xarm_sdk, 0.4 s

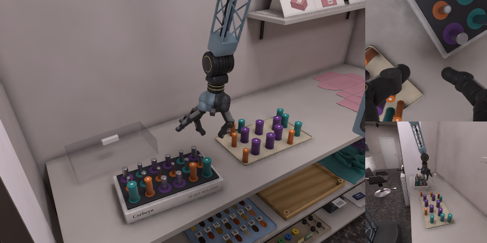R 706 119 153, 5 5 -100, 70 71 7, 47, tips 0 -36 176, 30 124 157, 0 34 178, -30 125 157. Camera -17 663 750, 74 -43 -52, -53 -85 -5
arm.set_servo_cartesian([706.0, 118.6, 152.9, 175.9, -0.2, 135.2])
arm.set_gripper_position(260)
arm.move_thumb(0.0, -36.2, 175.8)
arm.move_index(30.3, 124.5, 156.9)
arm.move_middle(0.0, 33.6, 177.7)
arm.move_ring(-30.3, 124.7, 157.1)

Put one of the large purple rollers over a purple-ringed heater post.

arm.set_servo_cartesian([720.5, 19.2, 136.7, 175.9, -0.1, 135.2])
arm.set_gripper_position(261)
arm.move_thumb(0.0, -35.6, 175.7)
arm.move_index(30.3, 124.4, 157.2)
arm.move_middle(0.0, 33.2, 177.7)
arm.move_ring(-30.3, 124.6, 157.2)
